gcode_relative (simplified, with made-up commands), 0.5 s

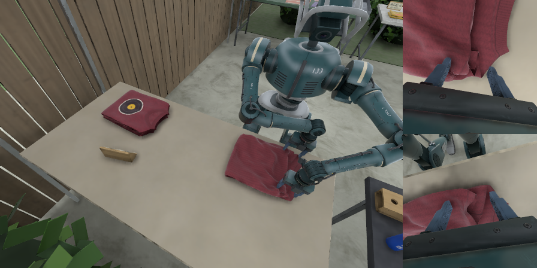R 242 133 841, -1 -12 -99, -1 99 -12, 75. L 474 155 838, 0 -12 -99, -1 99 -12, 72. Base. Camera 985 -37 1661, -57 -29 -77, -48 88 2

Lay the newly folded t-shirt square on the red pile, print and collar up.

T1 G91 G1 X-0.1 Y-0.1 Z-12.1
T2 G91 G1 X0.2 Y-0.3 Z-11.7 A0.3 B0.4 C0.0 S71.9
